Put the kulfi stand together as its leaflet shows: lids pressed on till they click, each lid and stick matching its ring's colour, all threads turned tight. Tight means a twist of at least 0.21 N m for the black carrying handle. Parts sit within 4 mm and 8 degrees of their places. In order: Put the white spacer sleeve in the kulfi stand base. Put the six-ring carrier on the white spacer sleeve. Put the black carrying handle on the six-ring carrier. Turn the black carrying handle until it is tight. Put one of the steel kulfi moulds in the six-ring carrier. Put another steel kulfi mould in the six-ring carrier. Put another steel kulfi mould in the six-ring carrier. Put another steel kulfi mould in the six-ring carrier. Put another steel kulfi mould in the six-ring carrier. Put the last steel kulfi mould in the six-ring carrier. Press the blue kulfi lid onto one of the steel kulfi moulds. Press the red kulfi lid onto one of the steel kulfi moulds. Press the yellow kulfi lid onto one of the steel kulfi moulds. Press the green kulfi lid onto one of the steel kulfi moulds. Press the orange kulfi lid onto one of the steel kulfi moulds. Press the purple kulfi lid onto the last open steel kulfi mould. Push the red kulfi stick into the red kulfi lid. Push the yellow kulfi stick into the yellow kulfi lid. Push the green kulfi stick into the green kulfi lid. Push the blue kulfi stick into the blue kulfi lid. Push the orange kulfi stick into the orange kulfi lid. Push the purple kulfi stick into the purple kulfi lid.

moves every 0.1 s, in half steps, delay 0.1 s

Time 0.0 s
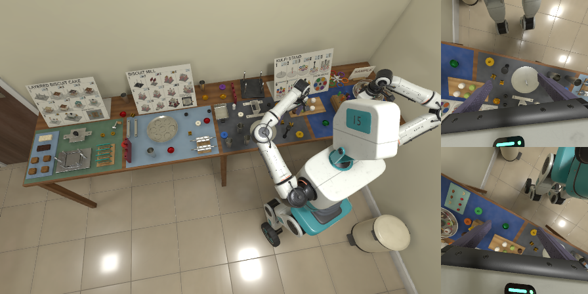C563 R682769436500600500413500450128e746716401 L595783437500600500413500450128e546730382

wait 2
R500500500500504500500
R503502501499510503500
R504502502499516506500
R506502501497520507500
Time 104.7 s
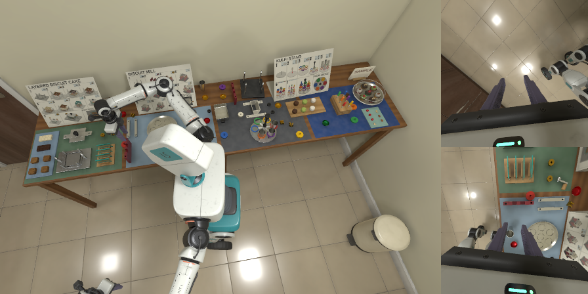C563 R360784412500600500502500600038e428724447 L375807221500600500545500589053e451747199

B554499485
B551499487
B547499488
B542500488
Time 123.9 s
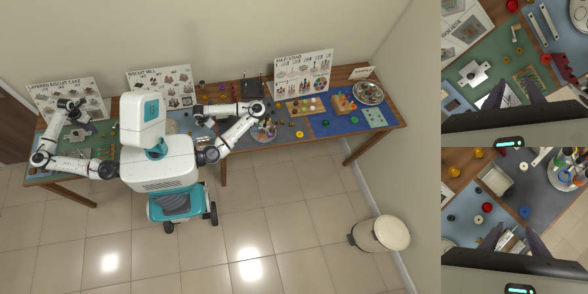C563 R477813439517597519573500432064e539738423 L300806433500600500596500472053e291747359

R366502451480474517500e410478563
R366502451482474516500
R366500451481476514500
R366500451480476513500
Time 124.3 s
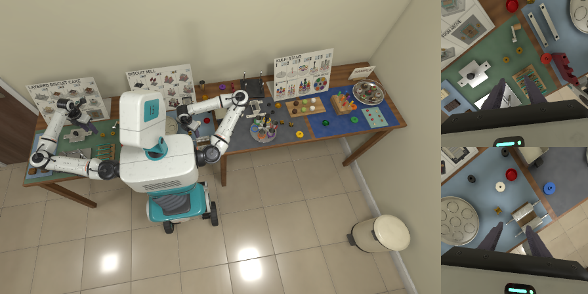C563 R452813430506599509584499446064e524735434 L300806433500600500596500472053e291747359

R366500451480474513500
R368498450480474513500e390512528
R367498449477476512500e390516519
R368498450478476509500
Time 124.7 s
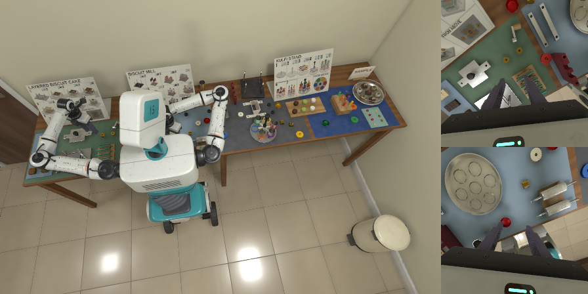C563 R423812420499600494593499463064e499736443 L300806433500600500596500472053e291747359

R371498451479474508500
R379500453479476508500
R391502457481480507500
R419512468487486506500
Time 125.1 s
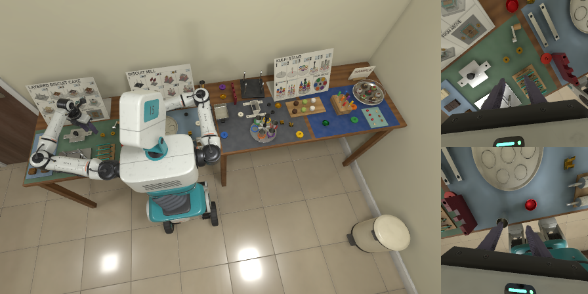C563 R394812409497597476598498482064e468743443 L300806433500600500596500472053e291747359

R456524483493492504500
R482528494
R494520499
R498510501
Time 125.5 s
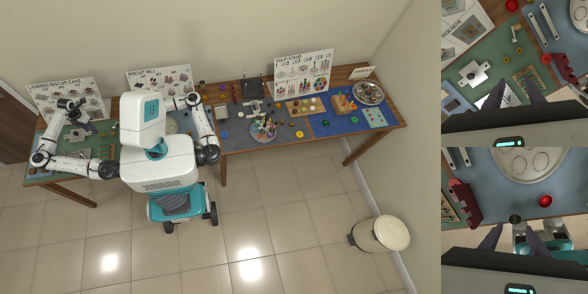C563 R388816406497596473599499486064e463747442 L300806433500600500596500472053e291747359

R498504501
hold
hold
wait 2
R501514502
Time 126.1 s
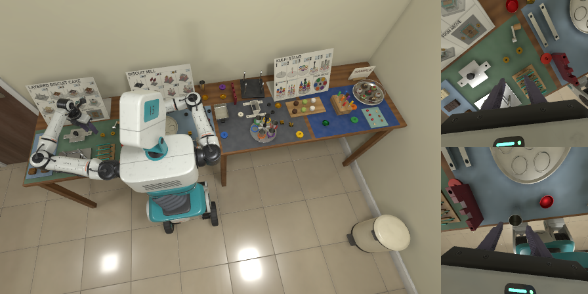C563 R388817406496596473599500486064e463748442 L300806433500600500596500472053e291747359

R501530502
R501540502
R501544502
R500534500
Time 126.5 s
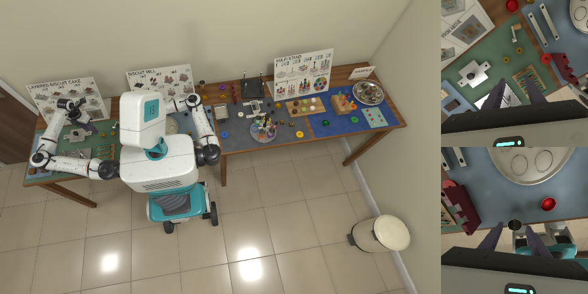C563 R388824407497596473599500486064e463750442 L300806433500600500596500472053e291747359

R500520500
R500510500
hold
hold
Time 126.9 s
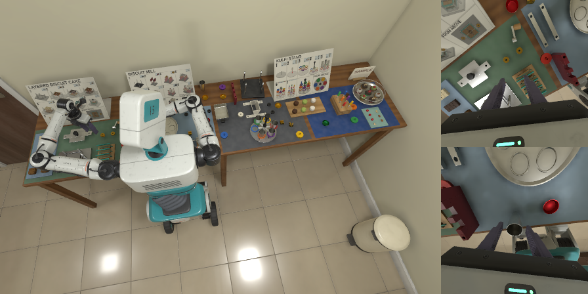C563 R388828407497596473599500486064e463753442 L300806433500600500596500472053e291747359

R500498500498500501460
R500500500498500501460
R500500500500500500460
hold
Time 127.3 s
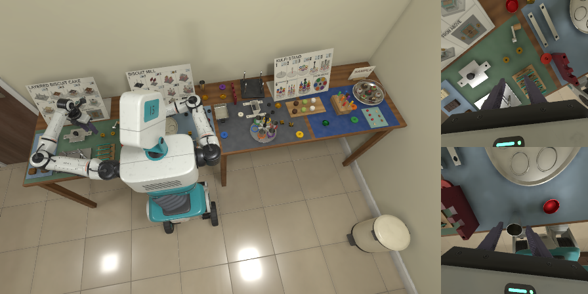C563 R388828407496596472599500486064e463753442 L300806433500600500596500472053e291747359

R500500500
hold
hold
R500500500500500500460
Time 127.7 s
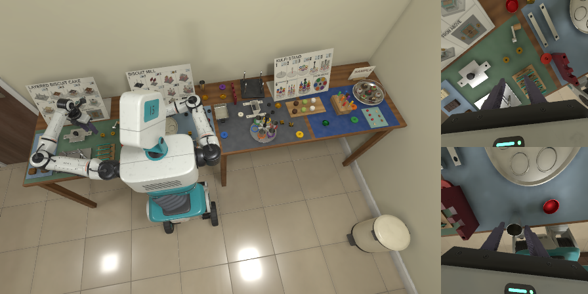C563 R388828407496596473599500486041e463753442 L300806433500600500596500472053e291747359

R500500500500500500490
R500500500500500500490
R500500500500500500490
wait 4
R500486500
R500466500
R506440501
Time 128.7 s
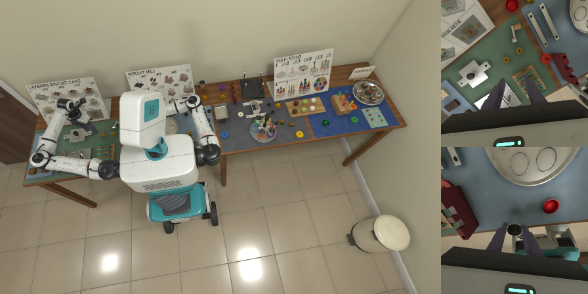C563 R388827407496596473599500486041e463753442 L300806433500600500596500472053e291747359

R515418505500498500500
R537404510500496500500
R562404516499494498500
R589424522499490498500
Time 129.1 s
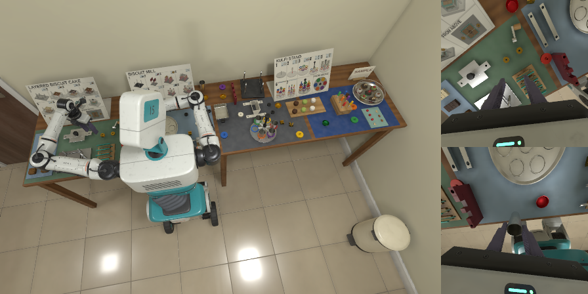C563 R394807408496596473599501488041e472741443 L299806433500600500596500472053e291747359

R609450527499486498500
R621476531499486498500
R624492533499486498500
R626500532499486498500
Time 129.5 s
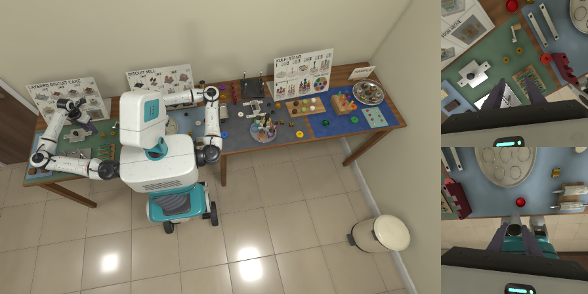C563 R414798413498596473600501496041e489739445 L300806433500600500596500472053e291747359

R625502531499484498500
R626502532499484498500
R626502532500486496500
R626502532500486496500
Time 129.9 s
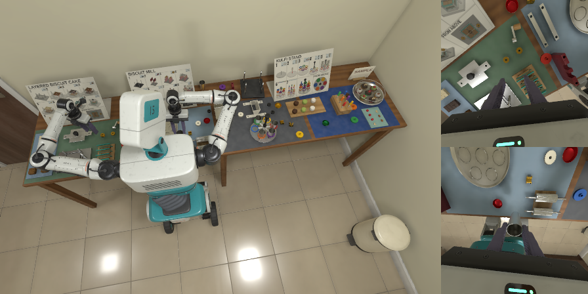C563 R442797420500596473600501507041e516743440 L300806433500600500596500472053e291747359

R626502532499484498500
R628502531499484498500
R628502531501486497500
R627502534501486497500
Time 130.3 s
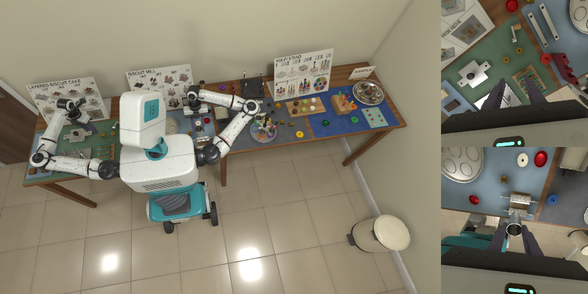C563 R469797427504596473598501517041e538748427 L300806433500600500596500472053e291747359

R627502534499484498500
R627502534499484498500e553506429
R627500534501486497500e544490430
R626500532501486497500e534478434
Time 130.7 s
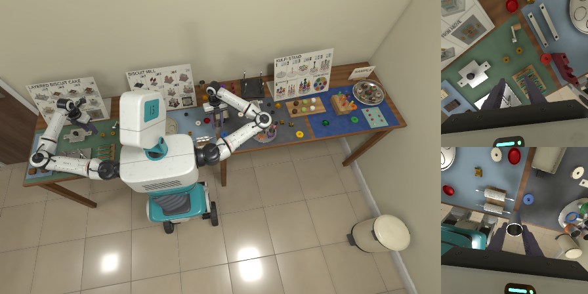C563 R497797434506596473596501528041e552750410 L300806433500600500596500472053e291747359

R626502532501486497500e527480441
R627502534501486497500e519480451
R627502534501484497500e513484461
R627502534501484497500e510492470
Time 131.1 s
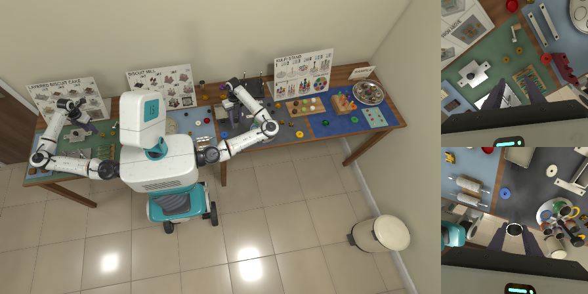C563 R524797441509596474593501538041e559746397 L300806433500600500596500472053e291747359

R623506532501486497500e506496480
R604522527501488497500e506510487
R578540520502490496500
R544546510
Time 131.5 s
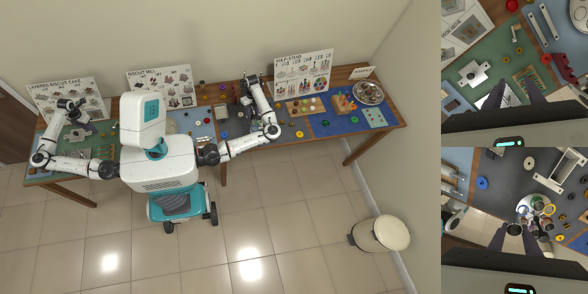C563 R551800448512596476588502548041e561747392 L300806433500600500596500472053e291747359

R518538506
R506526501499500498500
R502516499
hold
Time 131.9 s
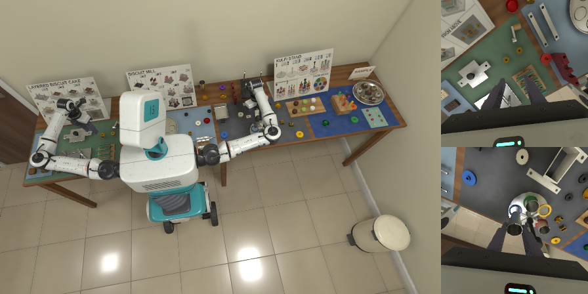C563 R555807449513596476587500549041e561748392 L300806433500600500596500472053e291747359

R500502500
hold
hold
hold
R498514501
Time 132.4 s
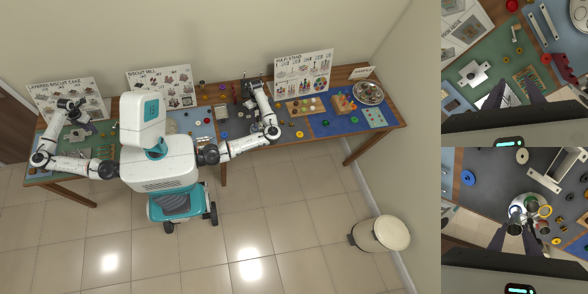C563 R555808449513596476587500549041e561749392 L300806433500600500596500472053e291747359

R497530502
R498544501
R500552500
R500554500
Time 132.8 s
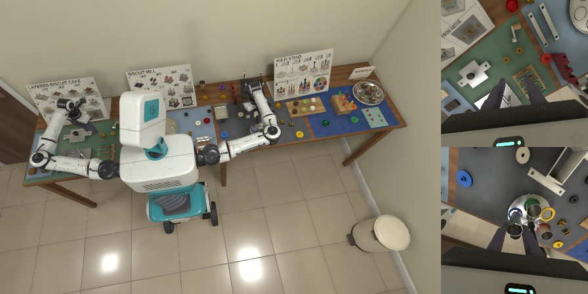C563 R555816449513596475587500549041e561749392 L300806433500600500596500472053e291747359

R500550500
R500536500e504514500
R500520500
R500510500
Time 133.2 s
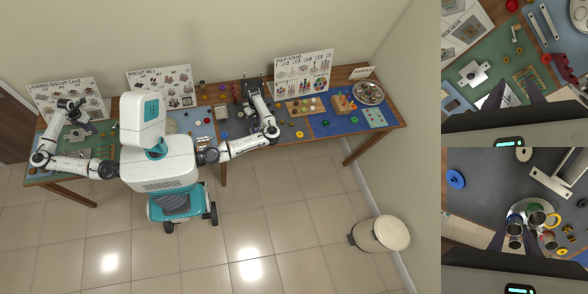C563 R555826449513596475587500549041e561752392 L300806433500600500596500472053e291747359

hold
hold
hold
R500502500500500500511
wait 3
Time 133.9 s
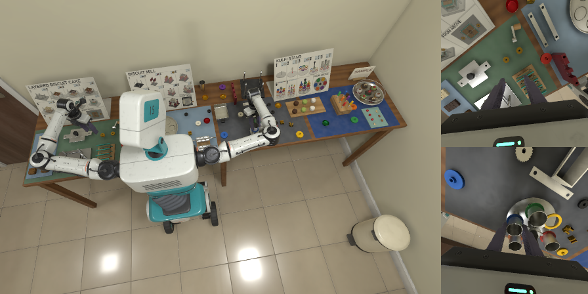C563 R555826449513596476587500549045e561752392 L300806433500600500596500472053e291747359

hold
hold
R500490500
R500474500
R491456508503500501512
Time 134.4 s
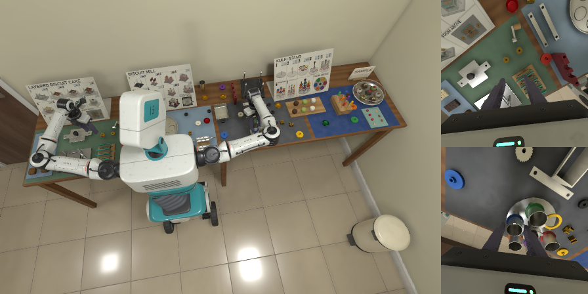C563 R555824449513596476587500549052e561752392 L300806433500600500596500472053e291747359

R475440525507500503500
R451446550511500507500
R424472578516500511500
R407494596522500512500
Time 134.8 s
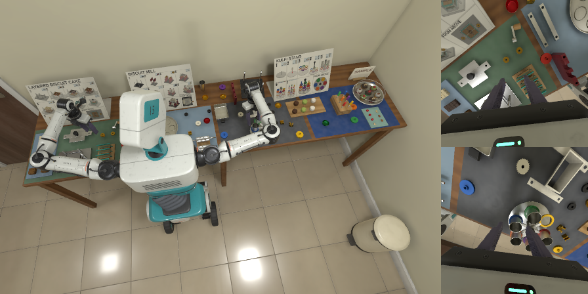C563 R549814455511598481587500549064e560749395 L300806433500600500596500472053e291747359

R401500602522500512500e468472558
R401500602523500514500e463472558
R401500602526500515500e463478554
R401498602526500515500
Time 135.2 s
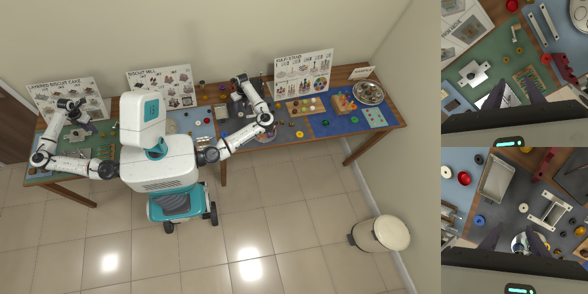C563 R525813479500600499587500549064e551742411 L300807433500600500596500472053e291747359

R401496602526500515500
R402498604525500513500
R402498604525500513500
R399498603526500515500
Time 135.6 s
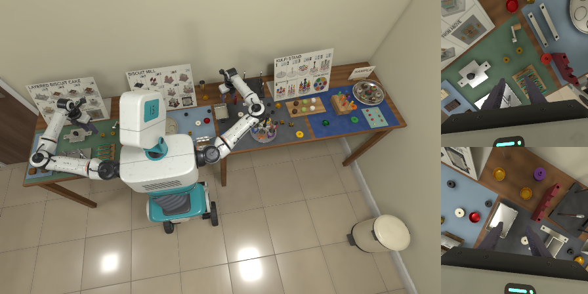C563 R504813502491598516587500549064e539741424 L300806433500600500596500472053e291747359

R401496602526500515500e442504548
R402496604527500514500e437504546
R404496602527500514500
R409496597525500513500
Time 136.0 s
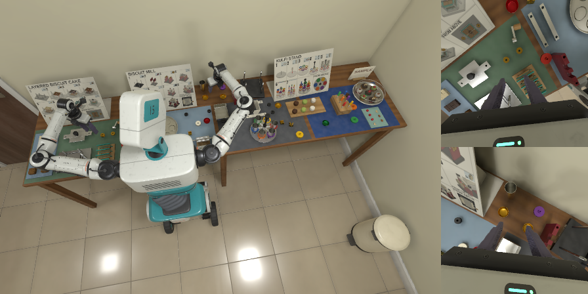C563 R482812524481592533587500549064e525743435 L300806433500600500596500472053e291747359

R418498588522500512500
R440508566517500508500
R470522535
R492524514506500501500
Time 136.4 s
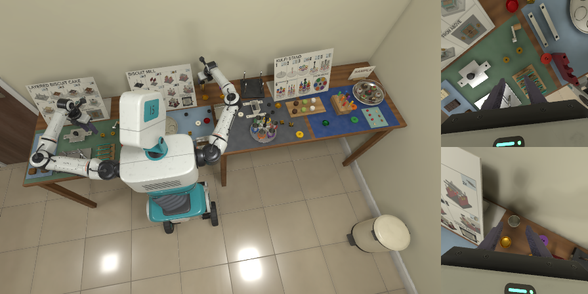C563 R466813540474586544587501549064e512748442 L299807433500600500596500472053e291747359

R500518504
R501510502
hold
hold
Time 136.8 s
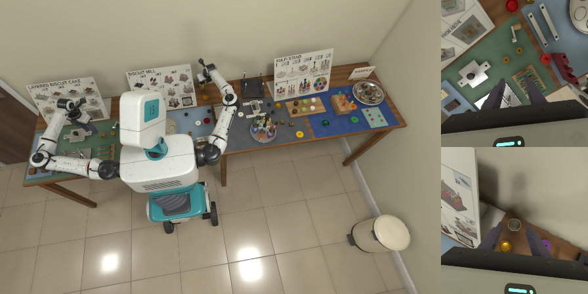C563 R466816541474585546587500549064e513750442 L300806433500600500596500472053e291747359

hold
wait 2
R492508514
R484518527
R483538525
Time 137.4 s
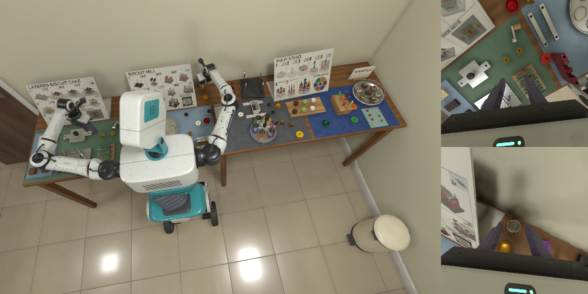C563 R464818544474585546587500549064e508752443 L300806433500600500596500472053e291747359

R490550518
R496542509503502501500
R499526503
R503512501
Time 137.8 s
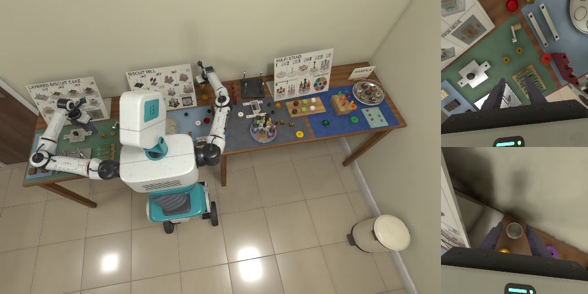C563 R463826547474585546587500549064e503757445 L300806433500600500596500472053e291747359

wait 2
R500500500500500500460
R500500500500500500460
R499500498500500500460
hold
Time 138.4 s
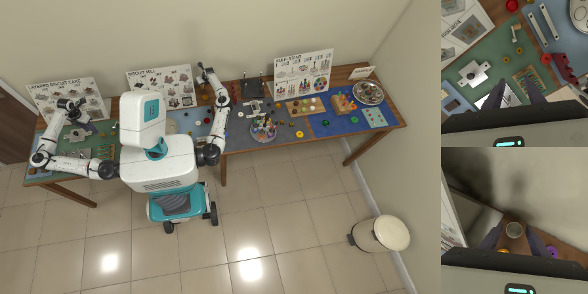C563 R463827547474585547587500549064e503758445 L300806433500600500596500472053e291747359

R500500500500500500460
R501500502500500500490
R500500500500500500490
R500500500500500500490
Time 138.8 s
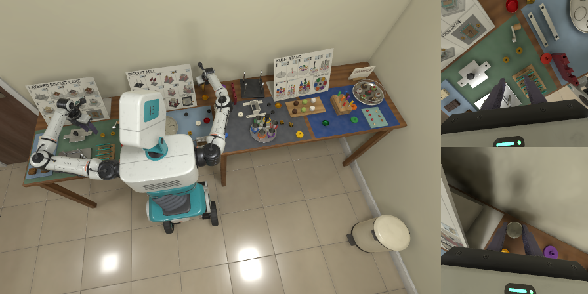C563 R463827546474585547587500549040e503758444 L300806433500600500596500472053e291747359

hold
hold
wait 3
R500484500
R500464500
